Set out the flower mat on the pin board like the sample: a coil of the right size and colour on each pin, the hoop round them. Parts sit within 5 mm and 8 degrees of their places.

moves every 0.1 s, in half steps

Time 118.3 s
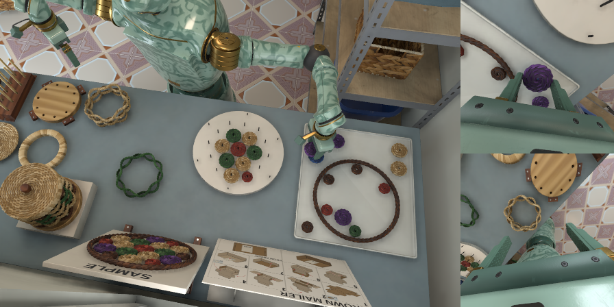C566 R365719435500600500431500573110e319689486 L569768370500600500483500599057e573732439

L413500475500538500500
L410500477500538500500
L408498477500536502500
L407498475500536502500e492496444
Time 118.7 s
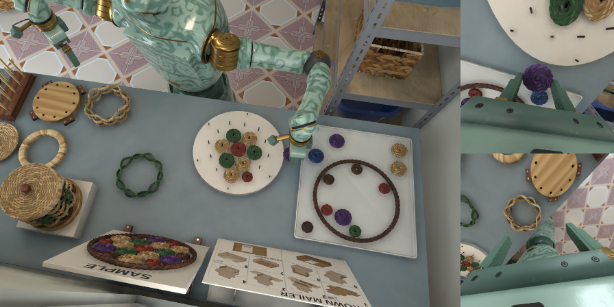C566 R365719435500600500431500573110e319689486 L550768364501600500511500599057e573730430

L403500474500536502500e489496438
L409504475500532500500e487492438
L420508479500526500500
L441514486500518502500
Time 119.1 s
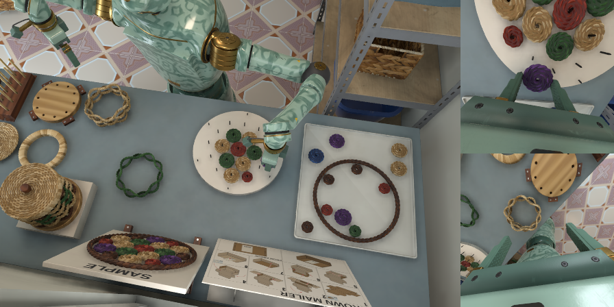C566 R365719435500600500431500573110e319689486 L531769359501600500533499594057e570729417

L465518491
L484514496
hold
hold
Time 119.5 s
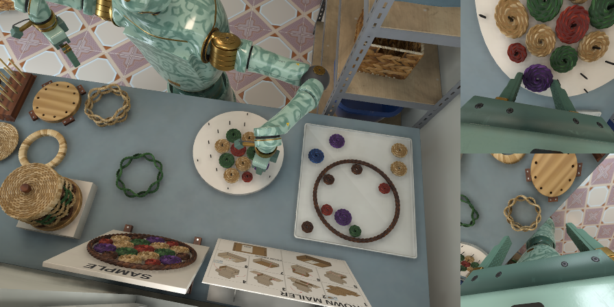C566 R365719435500600500431500573110e319689486 L526772358500600500537500593057e569728414

hold
L498502502
L494504501500502500500
L492506499
L496508499
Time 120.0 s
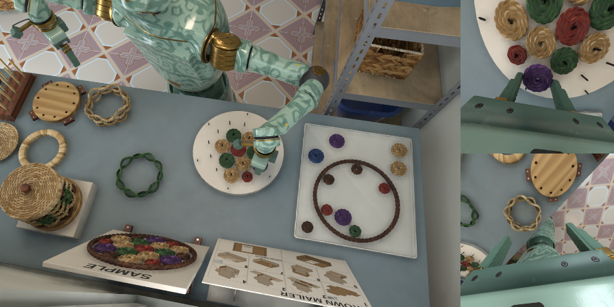C566 R365719435500600500431500573110e319689486 L525773358500600500538500593057e569728414

L500510502
L502510502
L500510500
L500512500
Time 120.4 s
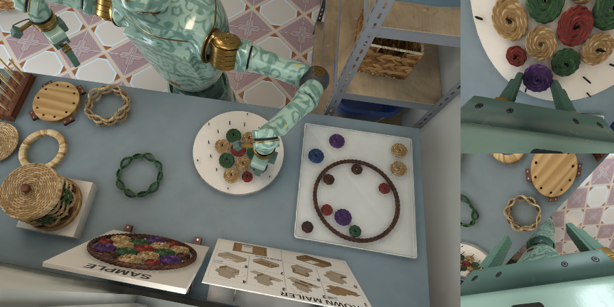C566 R365719435500600500431500573110e319689486 L525776358500600500538500593057e569728414

L500512500
L500510502
L500510502
L500510500
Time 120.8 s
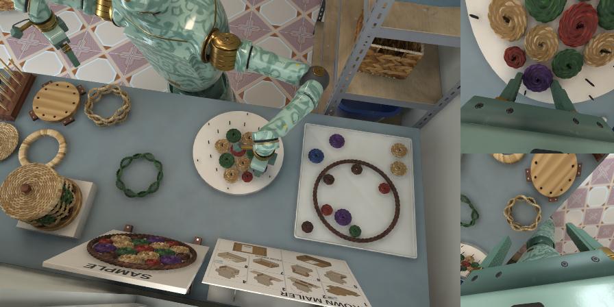C566 R365719435500600500431500573110e319689486 L525778358500600500538500593057e569728414

L500512500
L500510500
L500510502
L500510502
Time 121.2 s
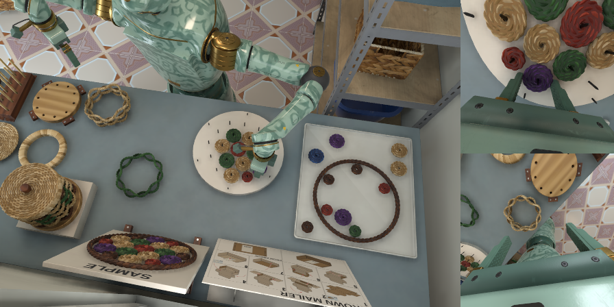C566 R365719435500600500431500573110e319689486 L525781358500600500538500593057e569729415

hold
L500498500
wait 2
L500500502
hold
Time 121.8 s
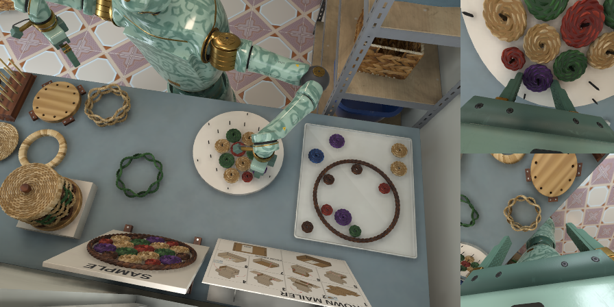C566 R365719435500600500431500573110e319689486 L525781358500600500538500593057e569728415

hold
L500498500500500500510
L500498500500500500505
hold
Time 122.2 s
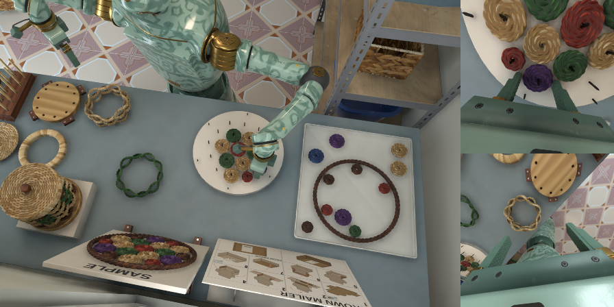C566 R365719435500600500431500573110e319689486 L525781358500600500538500593062e569728414

hold
L500492502
L500472502
L512452500
L539442493500502500500
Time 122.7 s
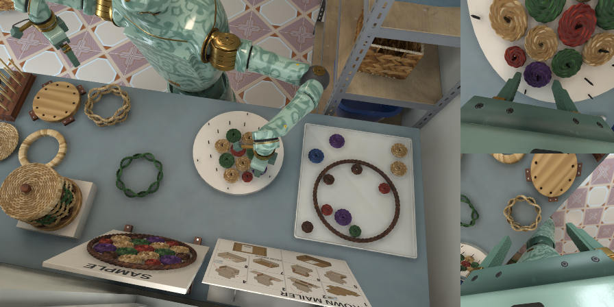C566 R365719435500600500431500573110e319689486 L526775358500600500538500593062e569728415

L568446489500504500500
L593466485500506500500e507510521
L609486483500508500500
L614498482500508498500
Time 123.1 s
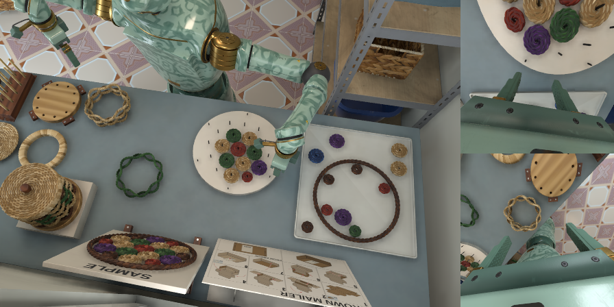C566 R365719435501600500431500573110e319689486 L544768354499600500542500591062e570729419

L616500482500508498500
L616500480500508498500e500512500
L616502482498508498489e499512492
L612508482498508498500e496508485
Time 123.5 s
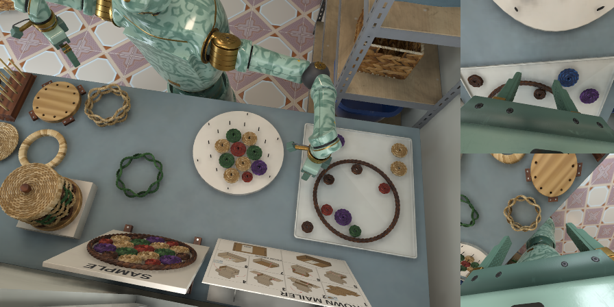C566 R365719435501600500431500573110e319689486 L568768350499600500547500588060e570731420

Re498502498 L604518482500508498500e493508479
L585534486500506498500
L560544490498504498500
L531542496
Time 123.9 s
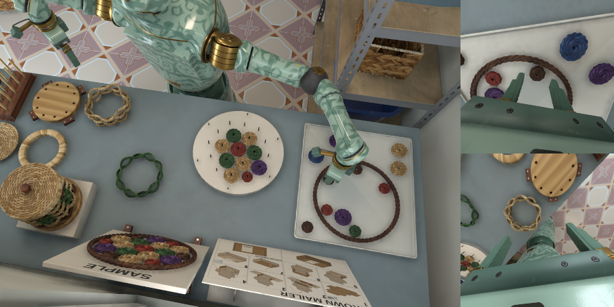C566 R366719435501600500431500573110e319689486 L586774348499600501551500586051e569732416

L513530496498502498500
L504516499
hold
hold
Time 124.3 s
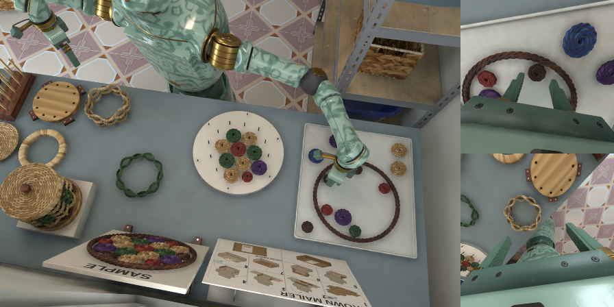C566 R365719435500600500431500573110e319689486 L587779347500600500552500586051e569733416

hold
L500508500
L500518500
L500524500
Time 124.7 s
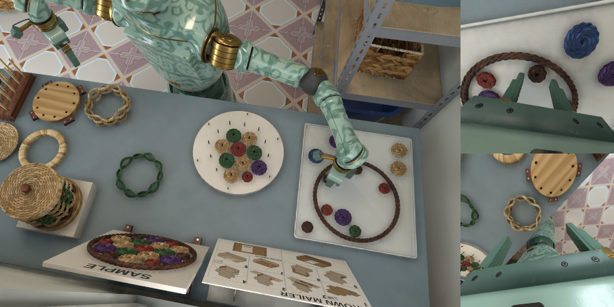C566 R365719435500600500431500573110e319689486 L587780347500600500552500586051e569733416

L500526500
L500520502
L500510502
L500502500
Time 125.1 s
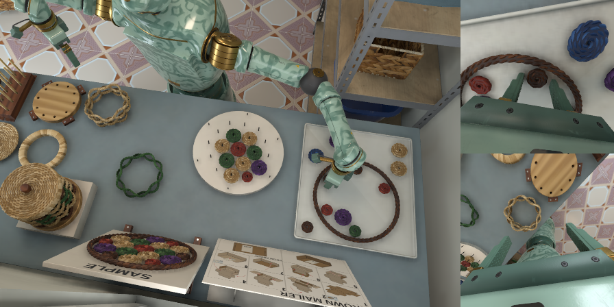C566 R365719435500600500431500573110e319689486 L587785347500600500552500586051e569734417

hold
hold
L500500502500500500480
hold
hold
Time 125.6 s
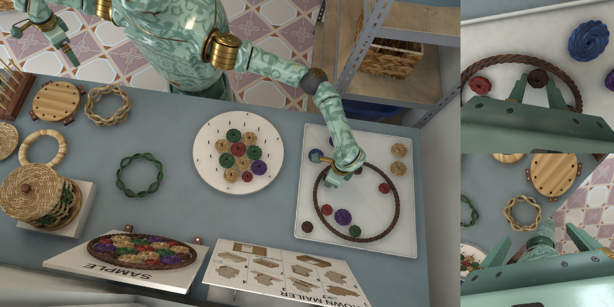C566 R365719435500600500431500573110e319689486 L587785347500600500552500586038e569734417

hold
L502496500
L502480500
L498460502500498500500e498502498
L485438506500486500500
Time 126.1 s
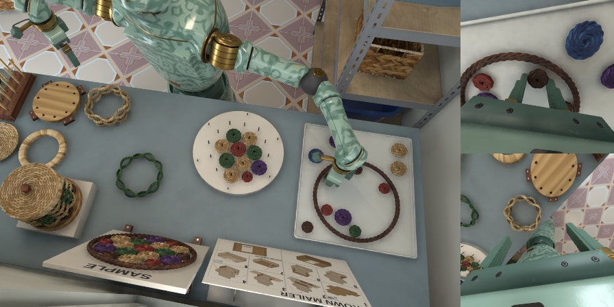C566 R365719435500600500431500573110e319689486 L587781347500600500551500586038e569734416

L470428514500474500500
L450442523500468500500
L433464531502464500500
L425484534502464502500
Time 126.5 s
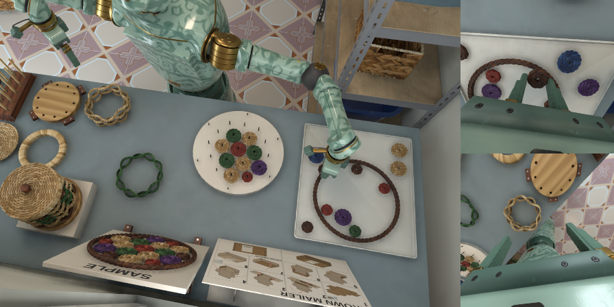C566 R365719435500600500431500573110e319689486 L578769351501600499531500595038e571732421

L423496533502464502500e508496531
L423500533502462502500e506498529
L423500533502462502500
L423500533500464502500
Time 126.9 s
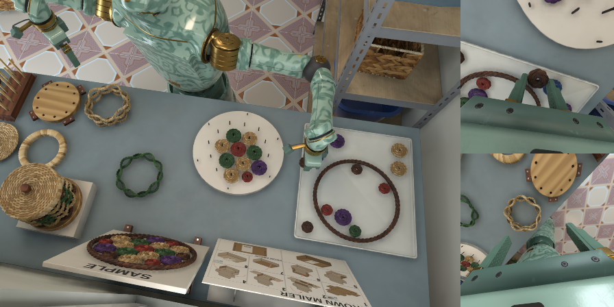C566 R365719435500600500431500573110e319689486 L562768358501600500505500600038e572730427

L421502533500464502500
L418502535502462502500e503486510
L418504537502464502500e501488506
L422508535502468502500e500488500
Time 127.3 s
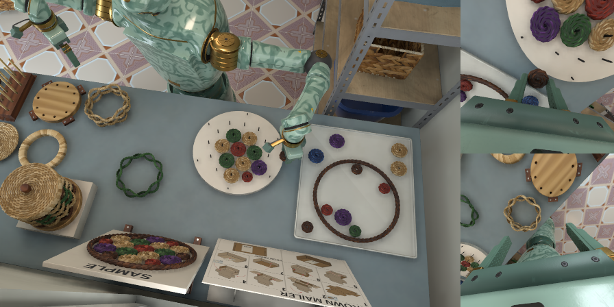C566 R365719435500600500431500573110e319689486 L545769365501600500479501598038e573727430

L431512531500474502500e499490496
L452516522500484502500
L472520512
L487512506502498502500
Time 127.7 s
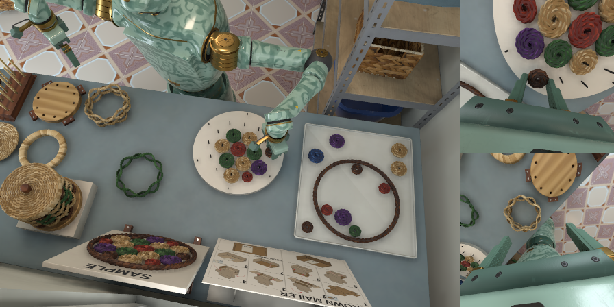C566 R365719435500600500431500573110e319689486 L534772370501600500466501594038e573726430

hold
hold
L500500500
hold
L502502500
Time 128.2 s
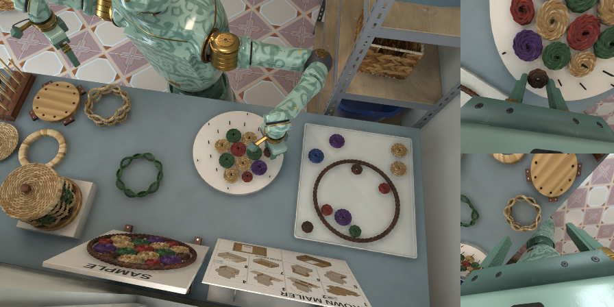C566 R365719435500600500431500573110e319689486 L534773370500600500466500594038e573726430

L502504500
L502508500
L500510502
L500510502
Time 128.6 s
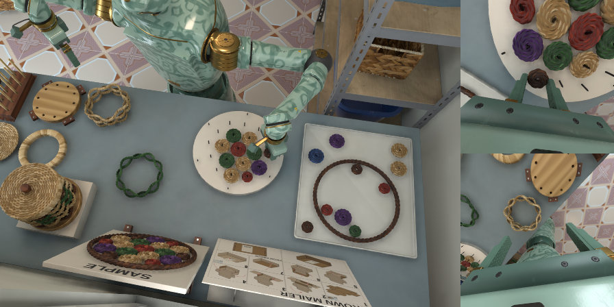C566 R365719435500600500431500573110e319689486 L534774370500600500466500594038e573726430

L500510500
L500510500
L500512502
L500510502
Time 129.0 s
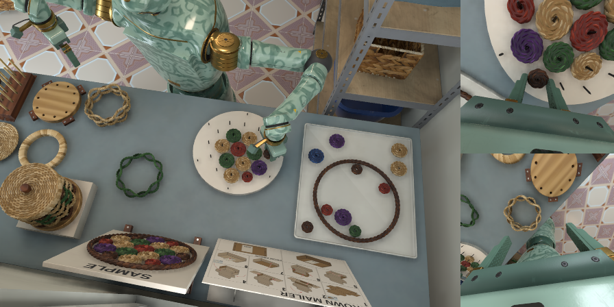C566 R365719435500600500431500573110e319689486 L534777370500600500466500594038e573727430

L500510500
L500510500
L502512500
L502510500e501510504
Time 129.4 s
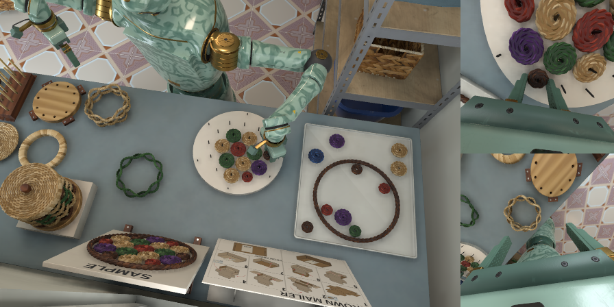C566 R365719435500600500431500573110e319689486 L534779370500600500466500594038e573727430

L500510502
L500508500
hold
hold
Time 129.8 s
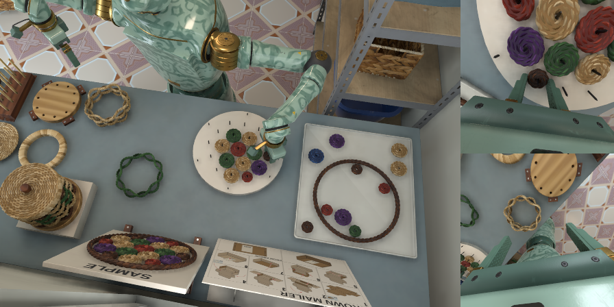C566 R365719435500600500431500573110e319689486 L534781370500600500466500594038e573728430

hold
L500500502500500500510
L500500502500500500506
hold
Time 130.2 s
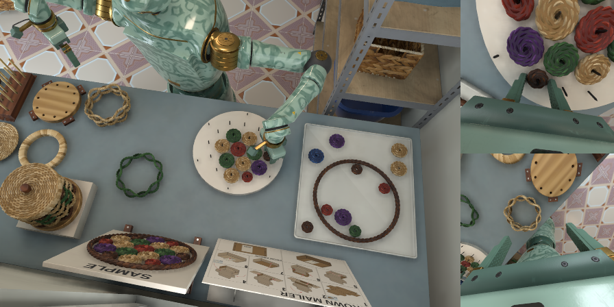C566 R365719435500600500431500573110e319689486 L534781370500600500466500594044e573728430

hold
L500490500
L500472500
L510454499500496500500
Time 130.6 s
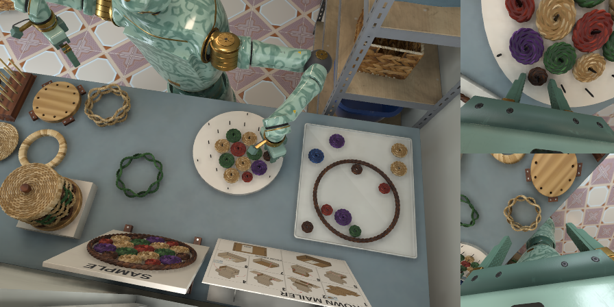C566 R365719435500600500431500573110e319689486 L534777370500600500466500594044e573728430

L533442497500488500500
L560444490500480500500e502492514
L585466486500474500500e502500516
L602486482500470500500e501502518
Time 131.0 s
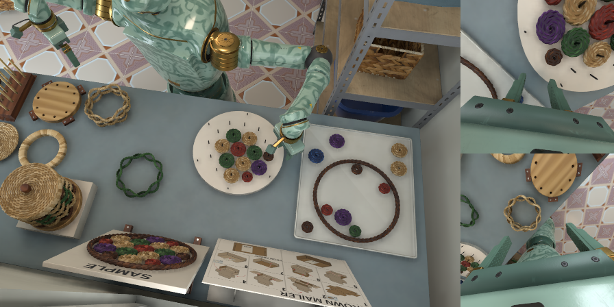C566 R365719435501600500431500573110e319689486 L548768367500600500451500587044e573726433

L605496483500468500500e501502510
L605500483500466498500e500502502
L605500483500466498500e500500498
L608500481500464498507e498502486
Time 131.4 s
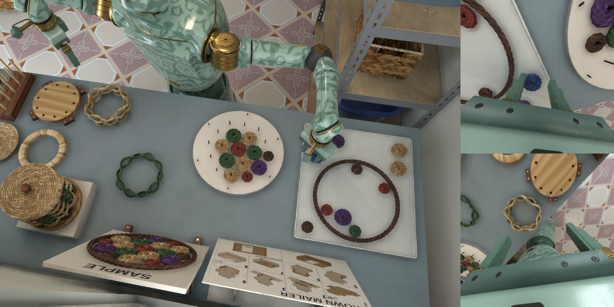C566 R365719435501600500431500573110e319689486 L570767363499600500432499573044e573726434

L606500481498464498500
L606502481498464498500
L608500481500466498500
L607504483500466498500e491504452
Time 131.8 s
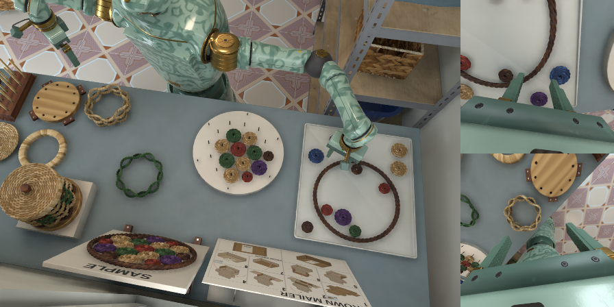C566 R365719435500600500431500573110e319689486 L593768359499600501415499553051e572725428

L602512482498468498500
L591524483498470498500
L570538488501476496500
L548542491501484496500
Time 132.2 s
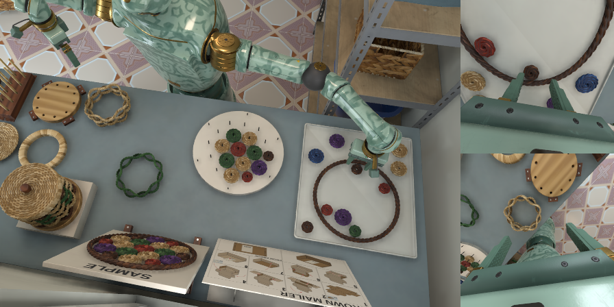C566 R365719435500600500431500573110e319689486 L610774356499600500406499535051e569726416

L525538495501490496500
L510526497498496498500
L504512501
L502502500
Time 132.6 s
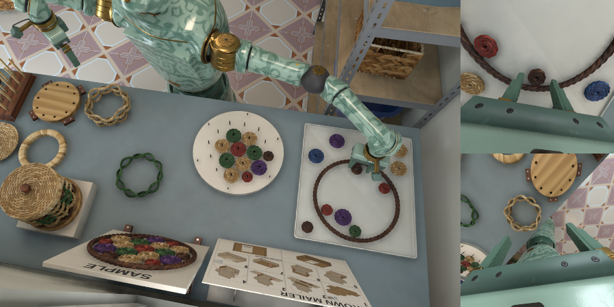C566 R365719435500600500431500573110e319689486 L612778356500600500405500533051e568726413

hold
hold
L500508500
L500518500
L500522500
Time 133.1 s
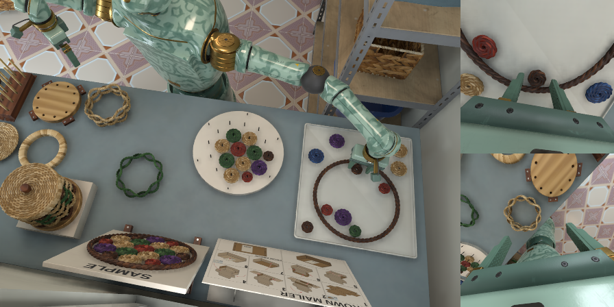C566 R365719435500600500431500573110e319689486 L612780356500600500406500533051e568726413

L500522500
L500518500
L500510500
hold
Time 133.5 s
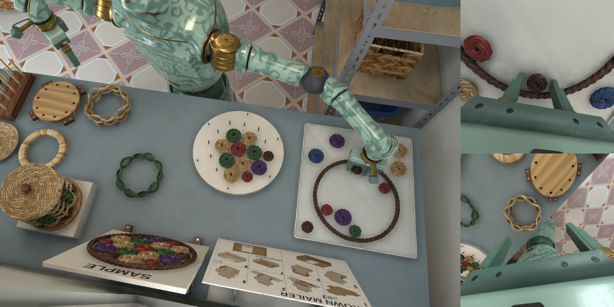C566 R365719435500600500431500573110e319689486 L612784356500600500406500533051e568727413

hold
L500500500500500500480
hold
hold
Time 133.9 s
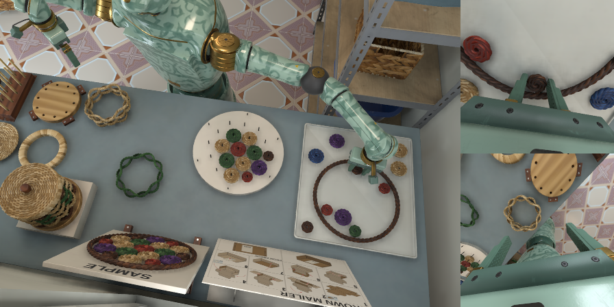C566 R365719435500600500431500573110e319689486 L612785355500600500406500533039e568727413

hold
L500496502
L500478502500500500492
L496456501
L478436501500508500500
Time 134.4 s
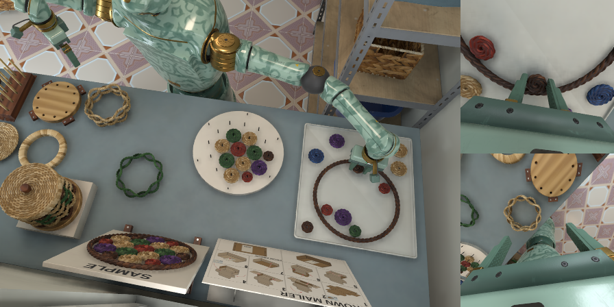C566 R365719435500600500431500573110e319689486 L612780355500600500405500533038e569726413

L453426501500514500500
L425444501500518500500e514500544
L399472502500520500500e513508548
L385492502502522502500
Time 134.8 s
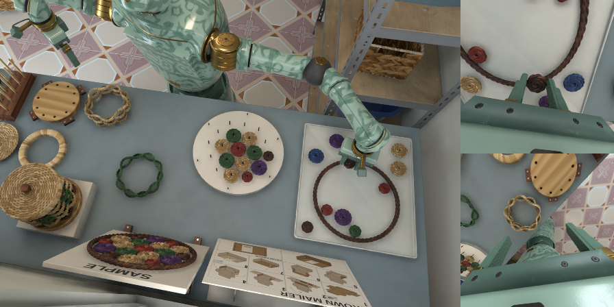C566 R365719435500600500431500573110e319689486 L597769355501600499410502544038e571726422

L382500503502524502500
L381500501502524502500
L383500502502524502500e501496504
L383500502502524502500e500504500
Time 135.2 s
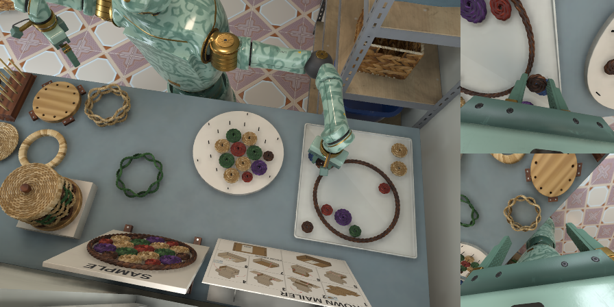C566 R365719435500600500431500573110e319689486 L573769356501600500419501558038e572725427

L383500502500526502500
L383500502500526502500
L383500502502526502500
L381500501502526502500e490498458
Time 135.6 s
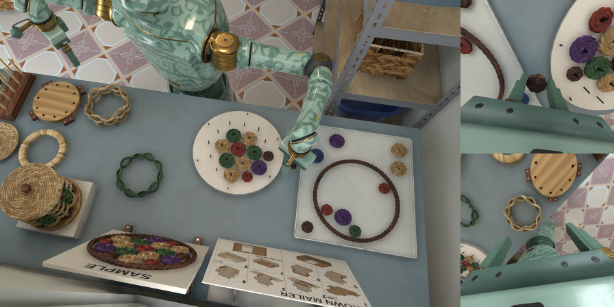C566 R365719435500600500431500573110e319689486 L548769356501600500431501572038e571724423

L381500501502526502500
L381498501500524502500
L382500503500524502500
L382500503500524502500
